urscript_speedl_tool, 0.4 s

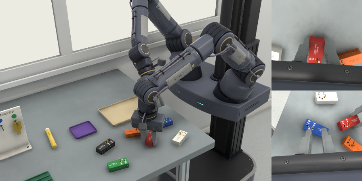R 77 702 1092, 35 75 -56, -59 -29 -75, 18. L 29 761 938, 4 99 10, -95 1 31, 29. Camera 784, -1 50 86, 100 3 0

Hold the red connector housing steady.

speedl(in_tool([0.009, 0.061, 0.050, -0.33, 0.17, 0.57]), a=5) # right
rq_move(213) # right
speedl(in_tool([-0.001, -0.035, 0.002, -0.11, -0.01, -1.09]), a=5) # left
rq_move(255) # left
